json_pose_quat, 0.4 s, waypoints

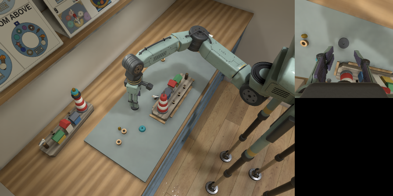R 703 251 96, -1 0 -100, 26 -97 0, 60. Base. Camera 320 730 977, 32 -48 -82, -84 -54 -1
{"arm": {"position": [0.703, 0.251, 0.096], "rotation": [0.002, 0.991, 0.130, -0.004], "gripper": 0.060}, "base": [0.000, 0.000, 0.000]}

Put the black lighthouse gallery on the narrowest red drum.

{"arm": {"position": [0.715, 0.254, 0.039], "rotation": [0.001, 0.991, 0.131, 0.001]}}
